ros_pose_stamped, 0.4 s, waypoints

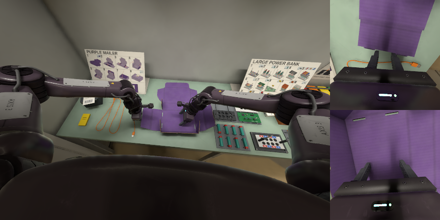R 477 -68 17, 0 35 -94, 100 1 0, 80. L 449 207 49, 14 3 -99, -98 -12 -14, 33. Base. Head 6 58. Camera 121 9 697, 52 5 -85, 10 -100 0
right_pose: {position: {x: 0.4767, y: -0.0676, z: 0.0173}, orientation: {x: -0.692, y: -0.699, z: -0.126, w: 0.127}}
right_gripper: {position: 0.0797}
left_pose: {position: {x: 0.4487, y: 0.2068, z: 0.0494}, orientation: {x: -0.748, y: 0.659, z: -0.043, w: 0.058}}
left_gripper: {position: 0.0334}
base: {forward: 0.0000, left: 0.0000, turn_left: 0.000}
head: {pan: 0.099, tilt: 1.021}

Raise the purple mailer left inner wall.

right_pose: {position: {x: 0.4735, y: -0.0711, z: 0.0052}, orientation: {x: -0.692, y: -0.700, z: -0.122, w: 0.122}}
right_gripper: {position: 0.0798}
left_pose: {position: {x: 0.4534, y: 0.1670, z: 0.1034}, orientation: {x: -0.742, y: 0.670, z: -0.011, w: 0.019}}
left_gripper: {position: 0.0340}
base: {forward: 0.0000, left: 0.0002, turn_left: 0.001}
head: {pan: 0.097, tilt: 1.020}
